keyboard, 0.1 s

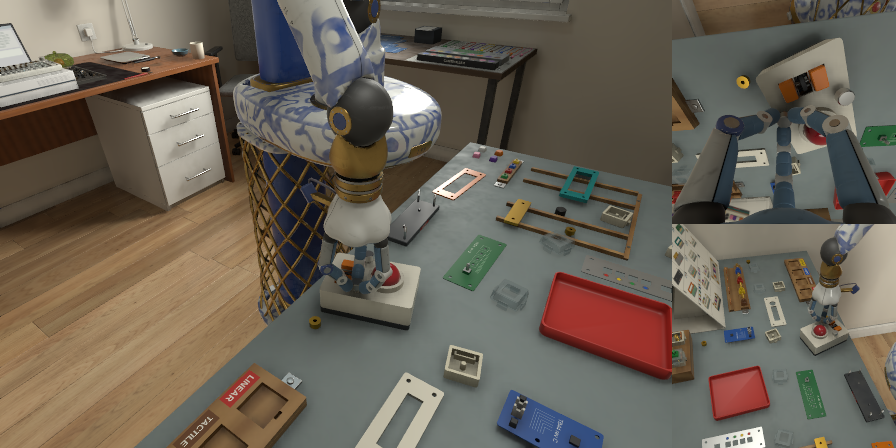R 23 409 462, 0 100 1, 95 0 32, 12, tips 0 -14 146, 13 6 146, -12 7 146. Base. Camera 480, -1 56 83, 100 2 0

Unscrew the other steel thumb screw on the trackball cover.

> index 1 1 0 middle -2 0 0
